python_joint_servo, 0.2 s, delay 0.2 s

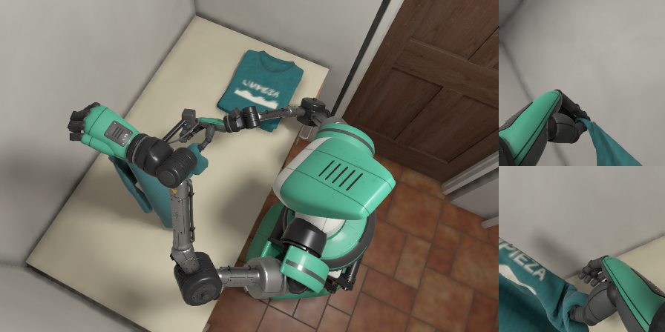R joints 43 39 -28 131 38 -56 102, 517 -18 1088, 24 92 -30, 97 -26 -1, 50, tips 15 14 124, 21 80 125, 4 79 125, -12 80 122, -28 82 110. L joints 135 30 -55 73 46 -76 32, 568 178 1549, 82 0 -57, -57 1 -82, 0, tips 16 -47 123, 23 -55 127, 3 -46 125, -13 -47 122, -28 -49 109. Torso joints 213. Base. Camera 143 349 2187, 14 -33 -93, -90 -43 2
right.servo_j([0.749, 0.681, -0.493, 2.282, 0.661, -0.975, 1.778])
right.gripper.move(0.050)
right.move_thumb(0.015, 0.014, 0.124)
right.move_index(0.021, 0.080, 0.125)
right.move_middle(0.004, 0.079, 0.125)
right.move_ring(-0.012, 0.080, 0.122)
right.move_little(-0.028, 0.082, 0.110)
left.servo_j([2.355, 0.523, -0.953, 1.268, 0.797, -1.332, 0.560])
left.gripper.move(0.000)
left.move_thumb(0.016, -0.047, 0.123)
left.move_index(0.023, -0.055, 0.127)
left.move_middle(0.003, -0.046, 0.125)
left.move_ring(-0.013, -0.047, 0.122)
left.move_little(-0.028, -0.049, 0.109)
torso.move(0.213)
base.move(0.000, 0.000, 0.000)

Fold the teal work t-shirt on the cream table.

right.servo_j([0.675, 0.751, -0.429, 2.321, 0.692, -0.930, 1.784])
right.gripper.move(0.051)
right.move_thumb(0.015, 0.013, 0.124)
right.move_index(0.021, 0.079, 0.125)
right.move_middle(0.004, 0.080, 0.125)
right.move_little(-0.027, 0.082, 0.110)
left.servo_j([2.355, 0.523, -0.953, 1.270, 0.797, -1.334, 0.561])
left.move_thumb(0.020, -0.077, 0.105)
left.move_index(0.018, -0.027, 0.113)
left.move_middle(0.005, -0.037, 0.120)
left.move_ring(-0.013, -0.048, 0.122)
